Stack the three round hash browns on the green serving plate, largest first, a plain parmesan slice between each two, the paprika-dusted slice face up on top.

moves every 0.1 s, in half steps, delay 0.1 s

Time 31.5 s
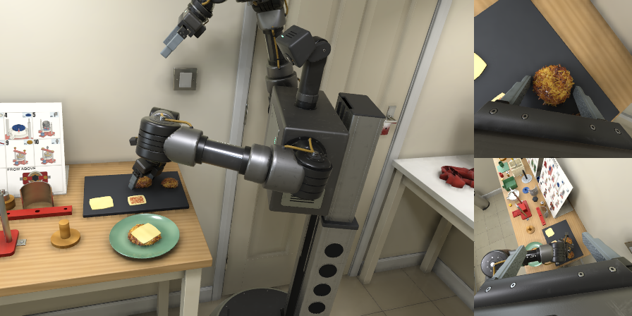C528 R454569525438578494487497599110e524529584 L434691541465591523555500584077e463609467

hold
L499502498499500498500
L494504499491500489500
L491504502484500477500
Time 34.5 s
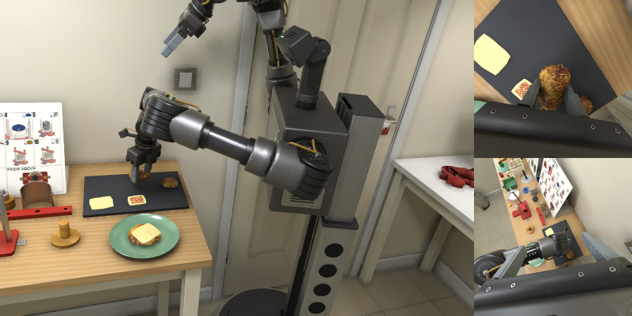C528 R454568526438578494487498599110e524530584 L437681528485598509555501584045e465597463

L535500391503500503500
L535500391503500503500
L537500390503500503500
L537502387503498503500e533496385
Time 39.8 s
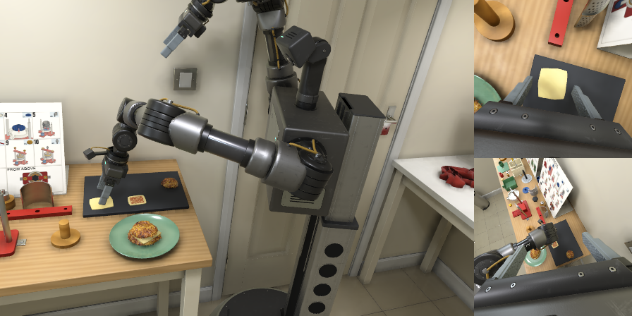C528 R454569526438579494487497599110e524530584 L410687506467594487465500593078e464600468

L496532501
L500516500
hold
hold
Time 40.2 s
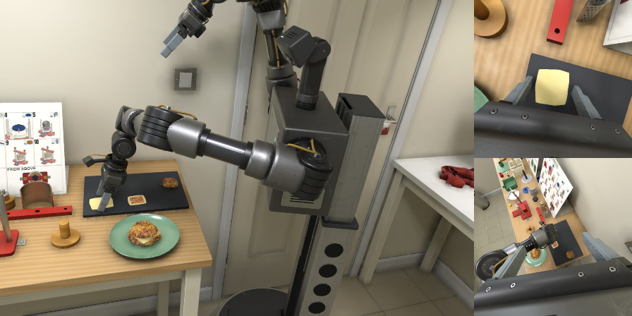C528 R454568525438578494487497599110e524530584 L409691506467593487465500594078e464603469

hold
L500506500500500500460
L500506500500500500460
L500506500502500499460
L500506500502500499490
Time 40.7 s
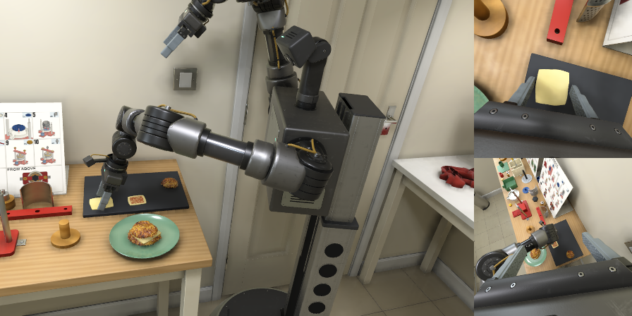C528 R455568525438578494487497599110e524530584 L410691506466593487465500594062e464603469

L498506501500500500490
L497506503500502500490
L499506496500500500490
L501506494500500500490
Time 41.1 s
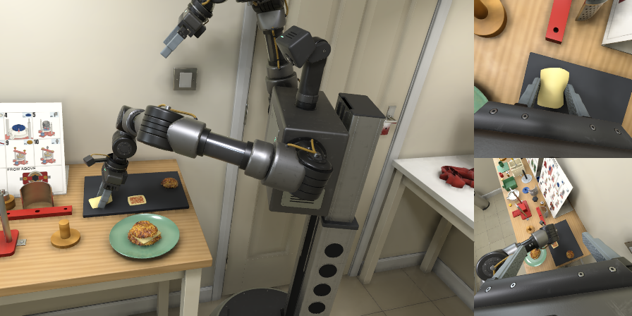C528 R454568526438578494488498599110e524530584 L410691507467593488465500594035e464603469

L501506494500500500490
hold
L497506497
hold
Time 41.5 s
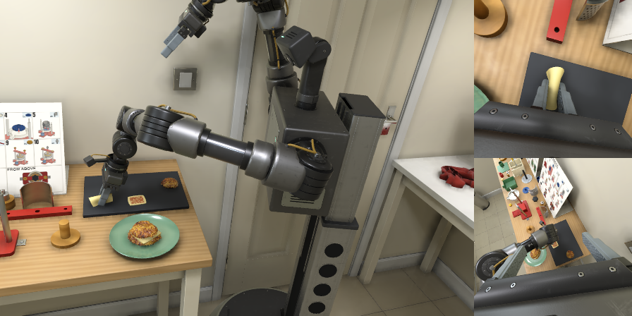C528 R455568525438578494487497599110e524530584 L410691507467593488465500594019e464603469

hold
hold
L497482497
L501456494502500499500
L514430489502502499500
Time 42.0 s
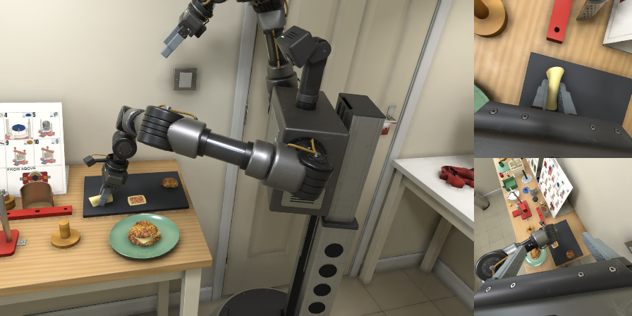C528 R454568526438578494487497599110e524530584 L410690506467594487465500594019e464602468

L535424476e517428460
L560444456500504497500e519430441
L581474441e519446422
L590498434e517470411
